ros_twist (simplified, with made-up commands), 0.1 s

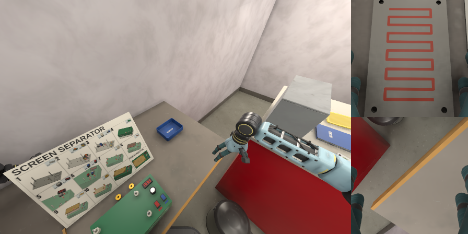R 418 -257 117, 0 0 -100, 0 100 0, 112, tips 19 -66 131, 19 66 131, -19 66 131, -19 -66 131. L 397 587 27, 45 -43 -79, -69 -72 0, 112, tips 18 70 130, 19 -69 130, -19 -69 129, -19 69 130. Base. Head 0 43. Camera 136 1 637, 73 0 -68, 0 -100 0

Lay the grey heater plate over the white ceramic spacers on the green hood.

right_twist: {linear: {x: 0.000, y: 0.000, z: 0.000}, angular: {x: 0.00, y: 0.00, z: 0.00}}
right_gripper: {position: 0.112}
right_thumb: {thumb_x: 0.000, thumb_y: 0.000, thumb_z: 0.000}
right_index: {index_x: 0.000, index_y: 0.000, index_z: 0.000}
right_middle: {middle_x: 0.000, middle_y: 0.000, middle_z: 0.000}
right_ring: {ring_x: 0.000, ring_y: 0.000, ring_z: 0.000}
left_twist: {linear: {x: 0.001, y: 0.001, z: -0.004}, angular: {x: 0.00, y: 0.00, z: 0.00}}
left_gripper: {position: 0.112}
left_thumb: {thumb_x: 0.000, thumb_y: 0.000, thumb_z: 0.000}
left_index: {index_x: 0.000, index_y: 0.000, index_z: 0.000}
left_middle: {middle_x: 0.000, middle_y: 0.000, middle_z: 0.000}
left_ring: {ring_x: 0.000, ring_y: 0.000, ring_z: 0.000}
cmd_vel: {linear: {x: 0.000, y: 0.000}, angular: {z: 0.00}}
head: {pan: 0.00, tilt: 0.00}
